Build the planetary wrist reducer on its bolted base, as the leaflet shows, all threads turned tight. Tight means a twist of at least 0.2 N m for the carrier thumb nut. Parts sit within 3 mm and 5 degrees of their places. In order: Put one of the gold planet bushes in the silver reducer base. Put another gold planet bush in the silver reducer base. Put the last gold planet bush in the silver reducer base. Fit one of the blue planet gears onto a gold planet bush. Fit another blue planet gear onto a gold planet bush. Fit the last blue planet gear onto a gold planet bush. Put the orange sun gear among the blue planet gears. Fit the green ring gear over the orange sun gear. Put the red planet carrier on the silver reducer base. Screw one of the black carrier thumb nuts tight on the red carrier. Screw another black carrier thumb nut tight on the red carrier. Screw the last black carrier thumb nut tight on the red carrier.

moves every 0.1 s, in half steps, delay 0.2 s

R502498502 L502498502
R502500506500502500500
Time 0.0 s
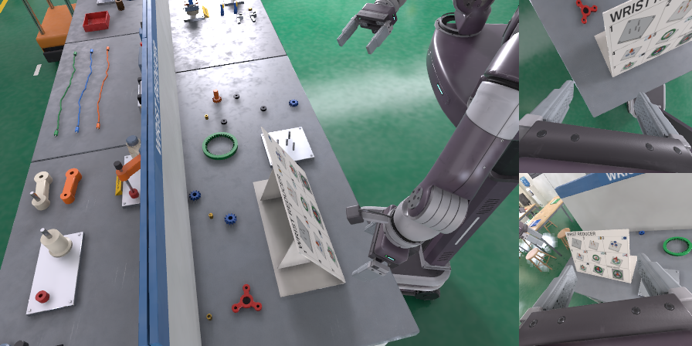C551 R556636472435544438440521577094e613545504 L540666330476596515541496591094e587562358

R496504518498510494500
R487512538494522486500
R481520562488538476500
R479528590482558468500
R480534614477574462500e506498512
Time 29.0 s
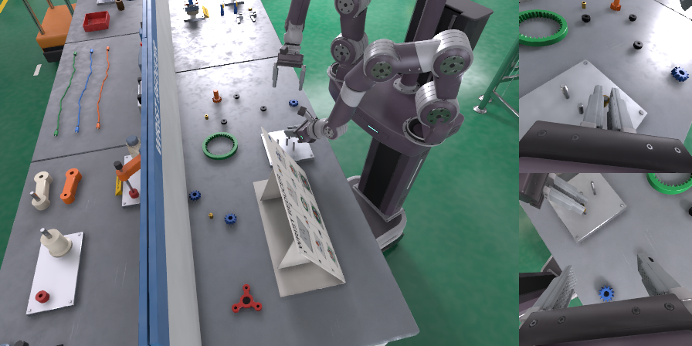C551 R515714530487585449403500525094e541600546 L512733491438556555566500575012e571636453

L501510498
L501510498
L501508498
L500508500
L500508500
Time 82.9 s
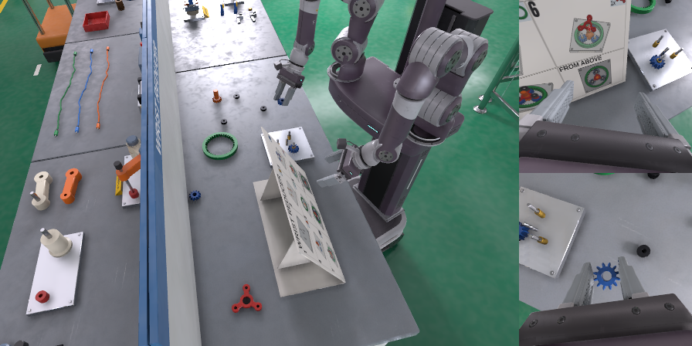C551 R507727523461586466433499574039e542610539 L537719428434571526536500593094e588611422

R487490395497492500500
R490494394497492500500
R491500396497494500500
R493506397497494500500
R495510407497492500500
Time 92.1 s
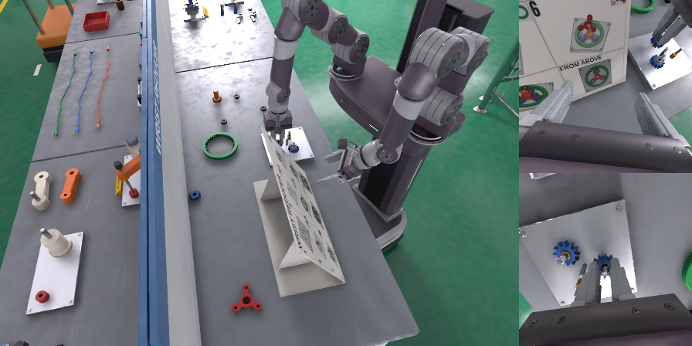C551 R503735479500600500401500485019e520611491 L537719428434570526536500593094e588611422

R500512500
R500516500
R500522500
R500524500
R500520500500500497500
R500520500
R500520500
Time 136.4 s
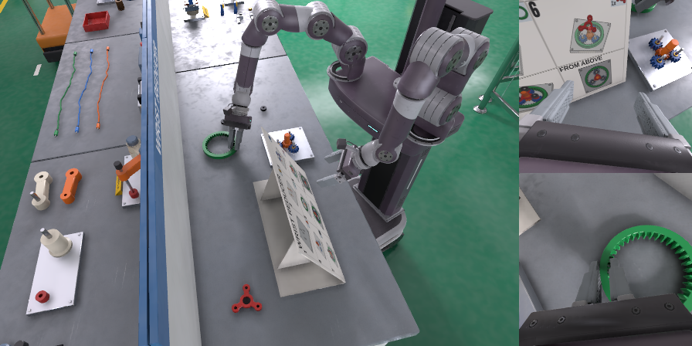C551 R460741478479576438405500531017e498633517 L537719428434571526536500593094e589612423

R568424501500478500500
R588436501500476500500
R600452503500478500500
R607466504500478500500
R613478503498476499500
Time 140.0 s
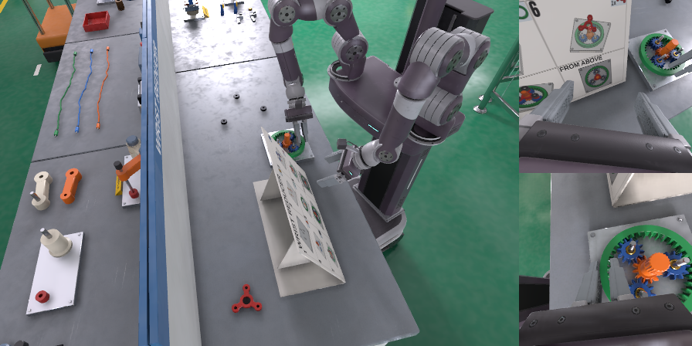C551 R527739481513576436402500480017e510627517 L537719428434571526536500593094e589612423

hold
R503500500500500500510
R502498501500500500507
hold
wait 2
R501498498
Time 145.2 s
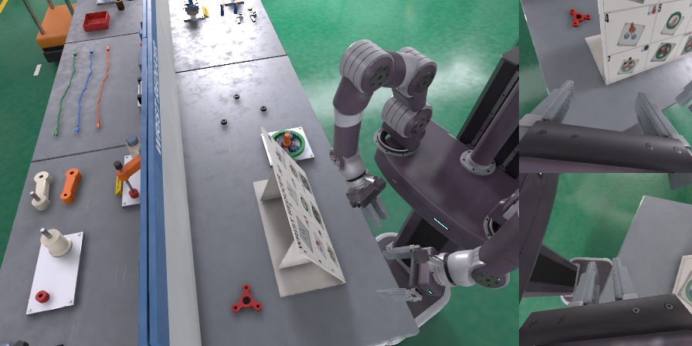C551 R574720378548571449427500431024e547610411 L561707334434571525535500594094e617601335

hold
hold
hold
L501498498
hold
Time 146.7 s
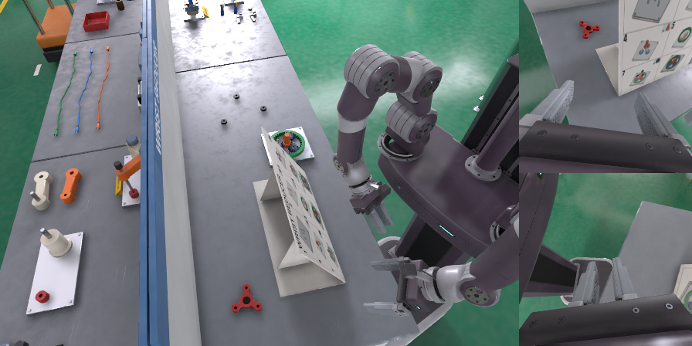C551 R575720374548571449427500431024e549610405 L548704327434570527537500593094e614601328

L398512479
L399514482501502506500
L399516485501502506500
L398520489501504506500
L397524494501504506500
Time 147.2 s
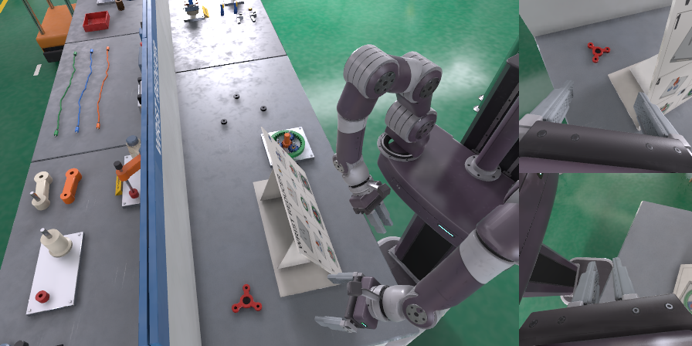C551 R575720374548571449427500431024e549610405 L520707321432567531541499591094e596610322

L399526498501502506500
L399530503501502506500
L403534512501502506500
L407538520501502506500
L412542532502502507500
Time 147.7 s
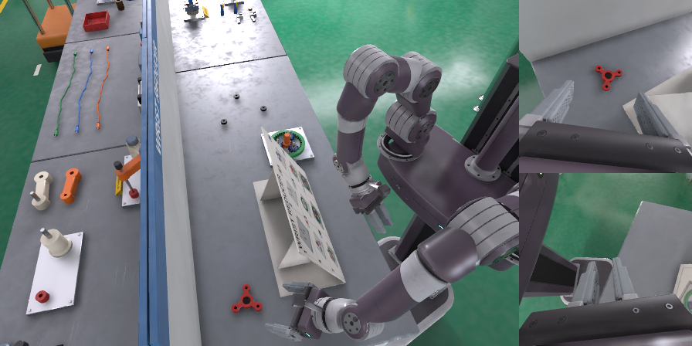C551 R575720374548571449427500431024e549610405 L492715321432565534544500590094e579627320

L419548543
L435550555501502506500
L450548565501504506500
L469538557502502504500
L485526544502500504500
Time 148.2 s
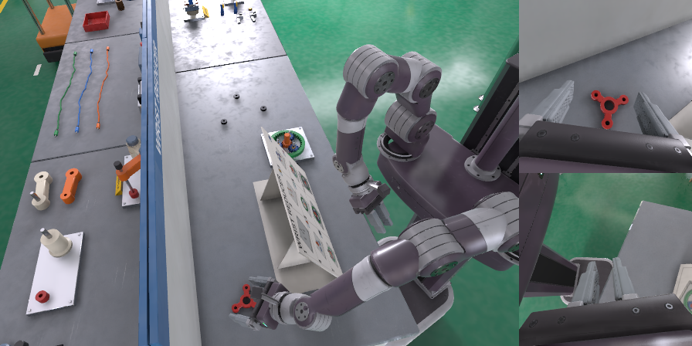C551 R575720374548571449427500431024e549610405 L471728332431562537547500588094e567649324

L495512525
L501504508
hold
hold
hold
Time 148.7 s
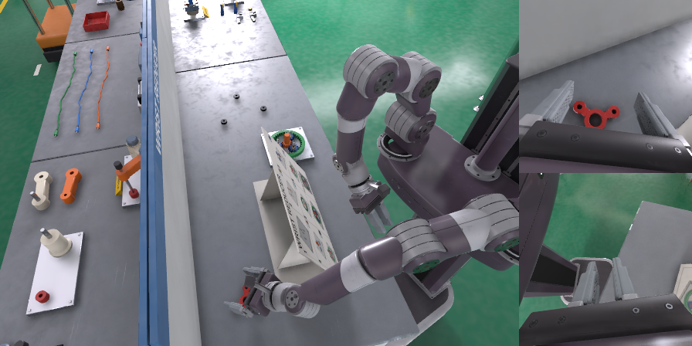C551 R575720374548571449427500431024e549610405 L468733340430560538548500588094e564658329

hold
hold
L503496500
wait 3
L503510497
L503524493500498500500
L505530491
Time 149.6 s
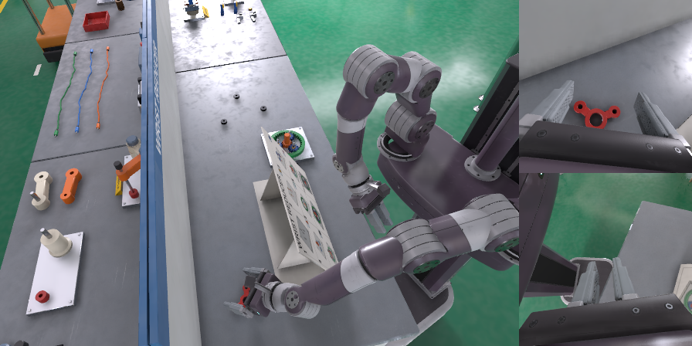C551 R575720374548571449427500431024e549610405 L468733340430560538548500588094e564658329

L503530493500498500500
L504522495
L504516498
L503508500
L502504501
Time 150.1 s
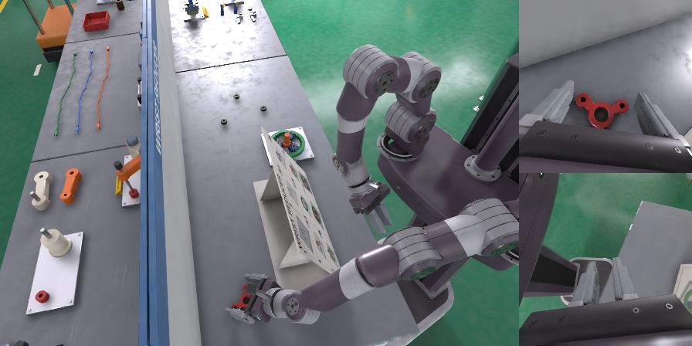C551 R575720374548571449427500431024e549610405 L468740338430560537547500588094e564664328

hold
L503498500
hold
L503498500500500500460
L503498500500500500460
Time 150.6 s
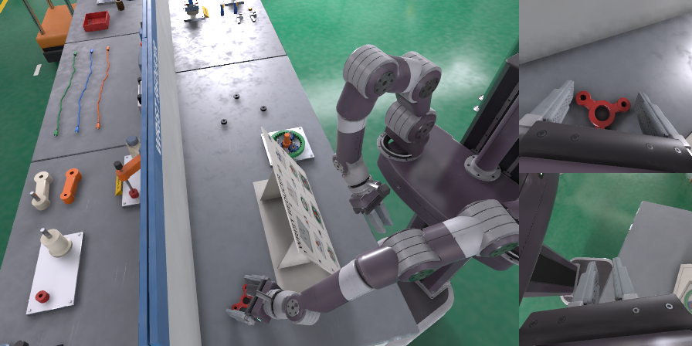C551 R575720374548571449427500431024e549610405 L468741338430560537547500588094e564666328

L503498500500500500460
L503498500500500500490
L502498501500500500490
L502498501500500500490
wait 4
L503480500
L504462498
L506454489
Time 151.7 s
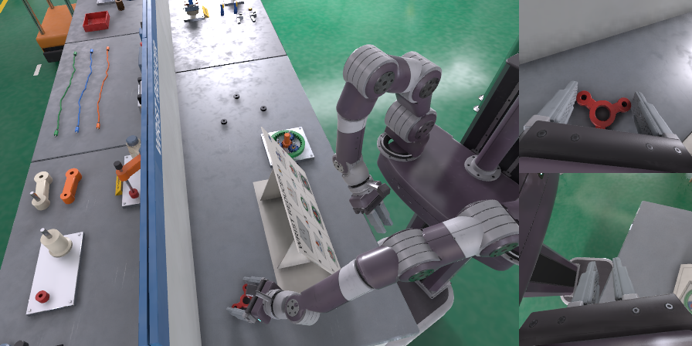C551 R575720374548571449427500431024e549610405 L468741338430560537547500588083e564666328

L515456481500502500500
L537454471500506500500
L561452462500508500500
L586456464500510500500
L599464472500510500500
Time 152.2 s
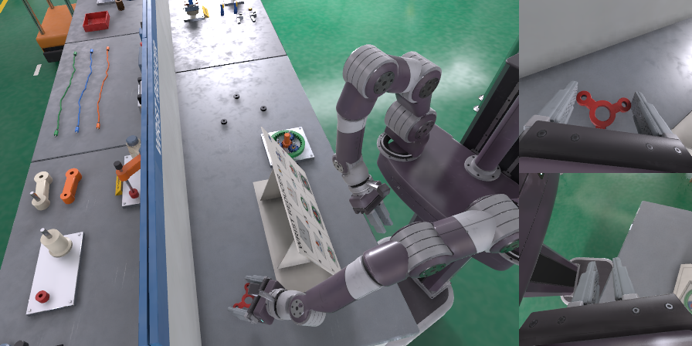C551 R575720374548571449427500431024e549610405 L471731334430560538548500588083e566654326

L606472480501510498500
L607478486501510498500
L608482490501510498500
L612484493500510500500
L612486495500510500500
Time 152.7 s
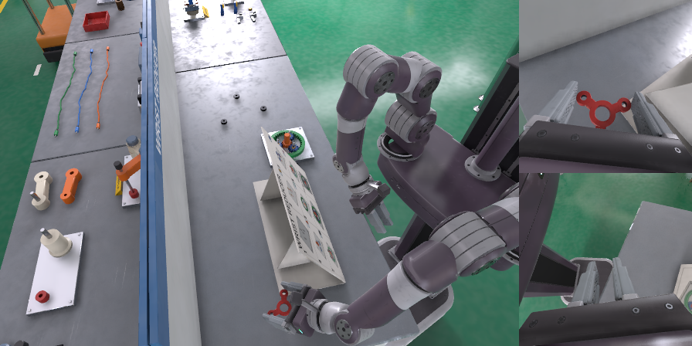C551 R575720374548571449427500431024e549610405 L496722326433560543554500584083e577635319

L612488498501512498500
L612490501501512498500
L611492503501510498500
L611494505501510498500
Re502500501 L610496507500510500500e543476476
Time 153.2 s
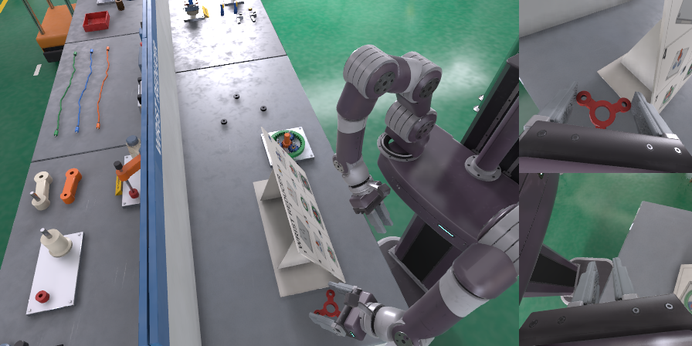C551 R575720374548571449427500431024e549610405 L526719325436560548561501579083e591624314

L611496510500510500500
L611498513501510498500
L611500515501510498500
L611502518501512498500
L609504521500512500500
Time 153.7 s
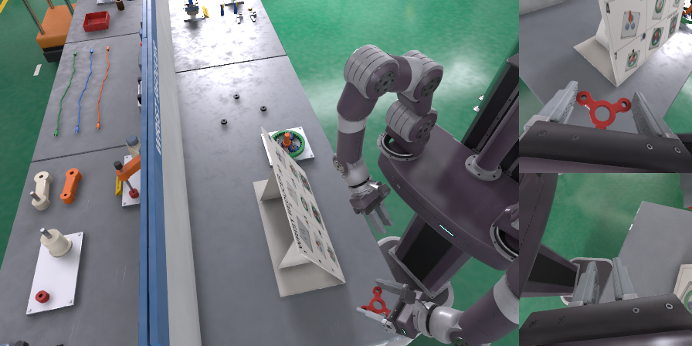C551 R575720374548571449427500431024e549610405 L555718326440560553567501574083e604617308

L605504526500510500500
L603508535501510498500
L597512540501510498500
L572512538500508500500
L548510533501506498500
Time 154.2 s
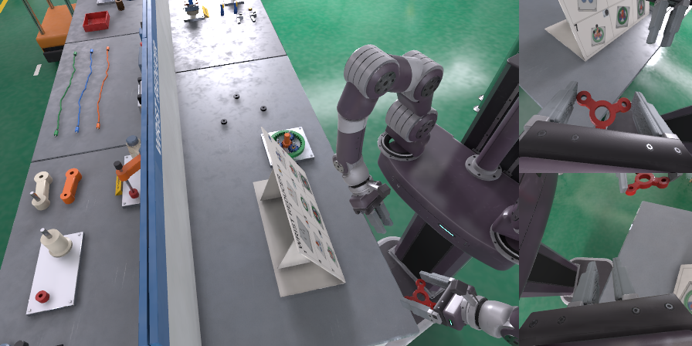C551 R575720374548571449427500431024e549610405 L583720331445560558573501569083e619616303

L524506522
L508502509
hold
hold
hold
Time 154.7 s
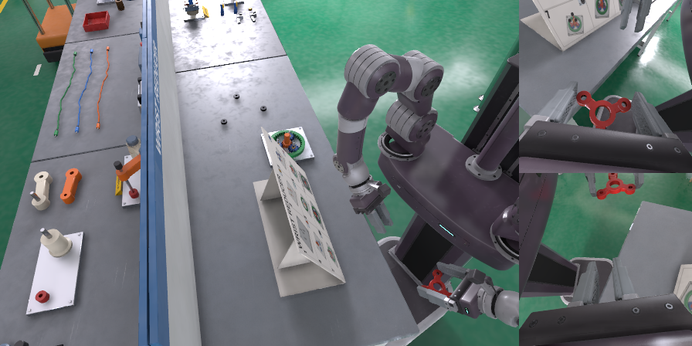C551 R575720374548571449427500431024e549610405 L594722338447560560575500566083e625619300

hold
L502500501
hold
L500500503
hold
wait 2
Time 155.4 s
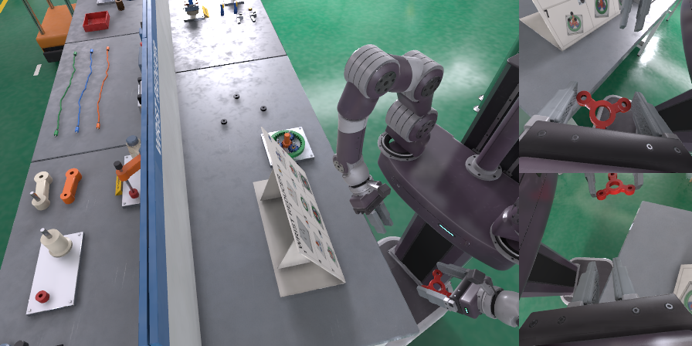C551 R575720374548571449427500431024e549610405 L594722338447560561575500566083e625619300

B499495500
B496486500
B493476500
B490467500
B488459500
B485451500
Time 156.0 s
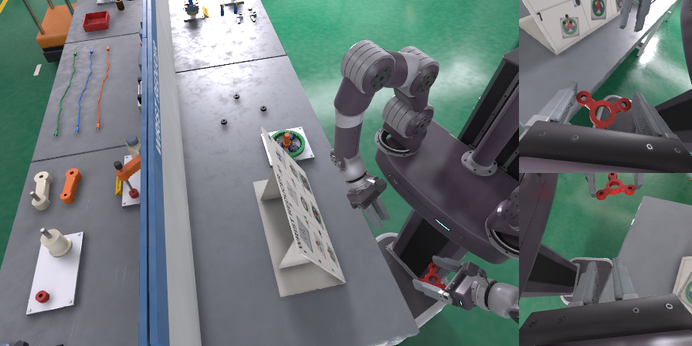C551 R574720381548571449427500431024e547610411 L593722344447560561575500566083e623619305

B484445500
B482440500
B481437500
B481435499
B481434499
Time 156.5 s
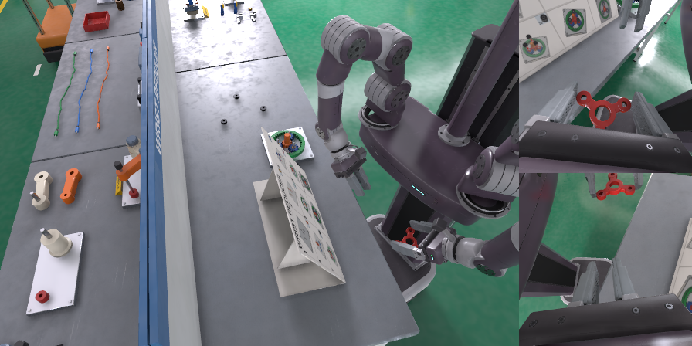C551 R566720410548571449427500431024e540610438 L585722374447560561575500566083e616619332

B480434500
B481436500
B482440500
B484446500
B486452500
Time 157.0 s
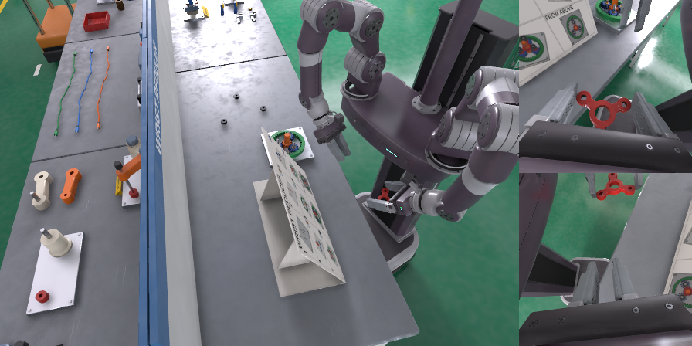C551 R557720446548571449427500432024e531610473 L576722409447560561575500566083e607619368

B488459500
B491468500
B493477500
B496487500
hold
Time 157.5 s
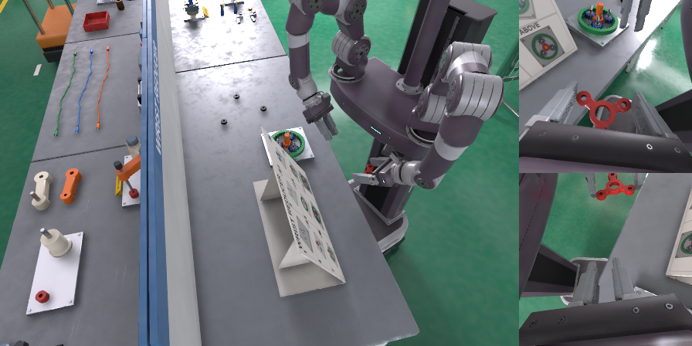C551 R551720469548571448427500432024e525610498 L570722432448560560575500566083e601619392

hold
hold
hold
hold
R486500517503500503522e508496519 L499484504e506486521
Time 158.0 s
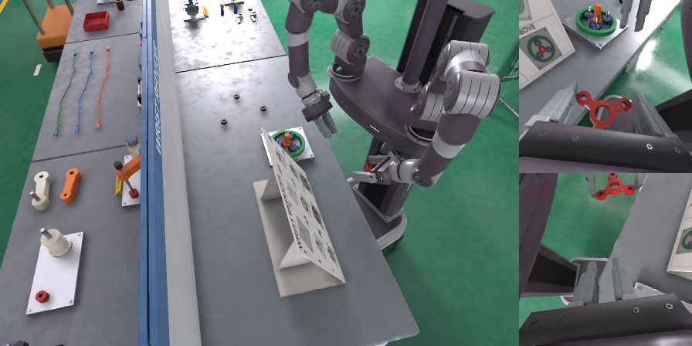C551 R551720470548571449427500432024e524610501 L570722433447560561575500566083e600619396

R472500531506498505500 L495472506
R454500550508498509500 L481472521
R437502565511496512500 L460480537
R427504575513496513500 L438488555500500500500
R420506580514496514500 L423492564
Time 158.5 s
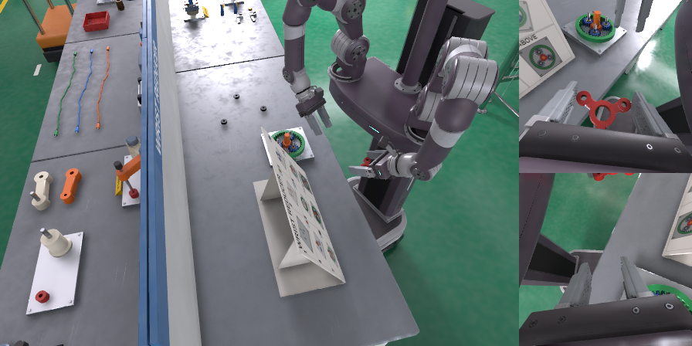C551 R543720478545575452428499431046e524608507 L567718436448560561576500566083e599615401

R421504582516496515500 L418496570
R422504581516496515500 L418496570
R423502579516496515500 L419498568499498502500
R423502579517494514500 L416500569
R422502578516494515500 L418502570
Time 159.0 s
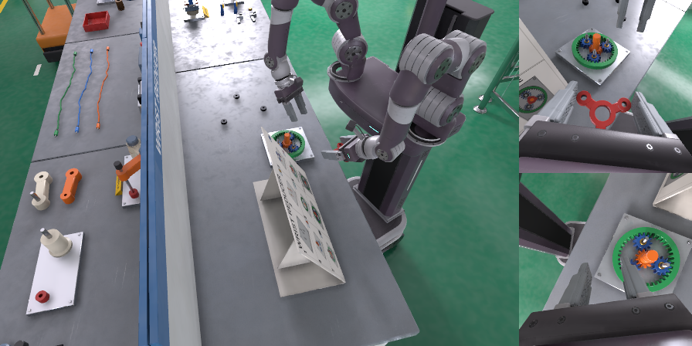C551 R523721498537585463430499428046e520605520 L546717454448560561576499565083e583613419

R420502580516496515500 L418504570
R422502581516496515500 L418504570
R423502579516496515500 L419506568
R422500578515496517500 L419508568
R422500578515496517500 L424510565
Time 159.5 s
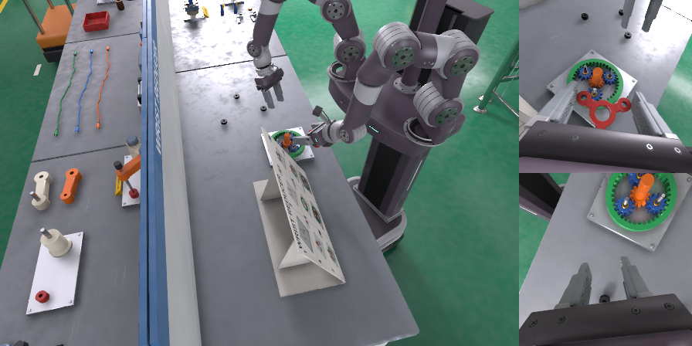C551 R502722519526593476434500425046e518606529 L523718473448561560575500566083e572616437

R422500578515496517500 L441510550
R423500579516496515500 L460510534
R422498578515496517500 L479504516
R422498578515496517500 L493500505498500499500
R426498576513496516500
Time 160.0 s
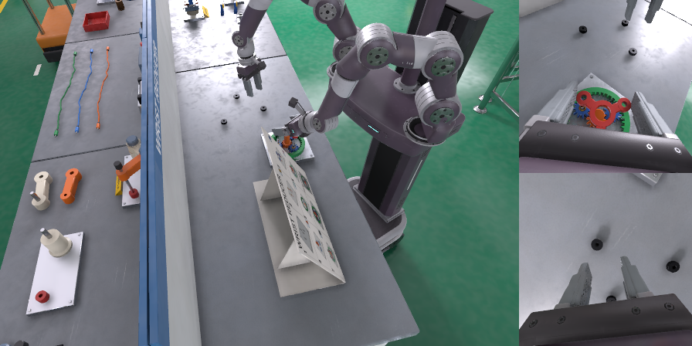C551 R480723541514598489436500423046e514610536 L507721487448560560575500566083e564622448

R429498572513496516500 L503500500500500500500
R444498557510496513500
R459498541510498510500
R478498521
hold
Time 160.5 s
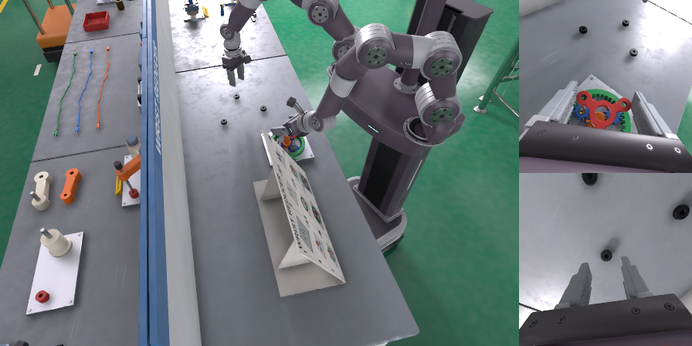C551 R462723558502600498439500421046e509616543 L506721488448561560575500566083e563622449

hold
hold
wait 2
R504496498 L503498497
hold
hold
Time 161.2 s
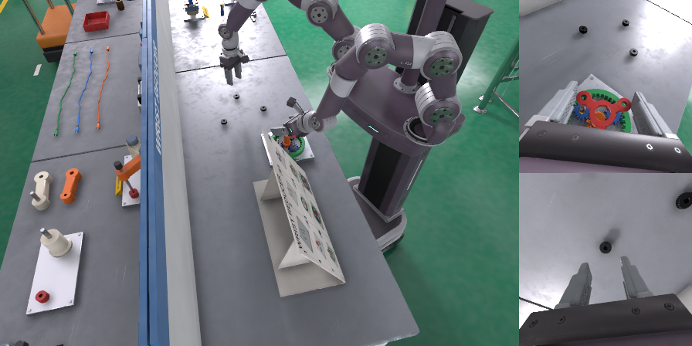C551 R460723560500600500439500421046e508617544 L507721487448561560575500566083e563622449

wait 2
L504498495500498500500
L505498491500496500500
L505502491
L503506497
L503508500
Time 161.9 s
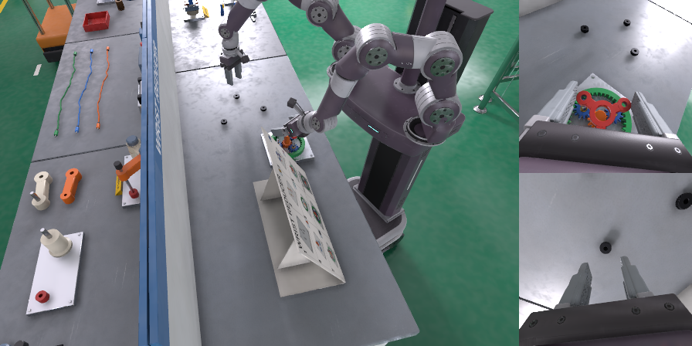C551 R461723560500600500439500421046e508617543 L507721486447561559574499567083e563622448

L503508500
L503510500
L503510500
L503508500
L501508498
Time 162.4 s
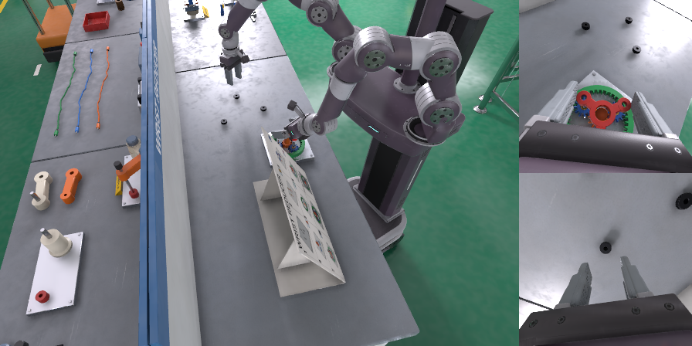C551 R461723560500600500439500421046e508617543 L507724486447561559574499567083e562624448

L501510498
L504510498
L504508498
L503508500
L503508500
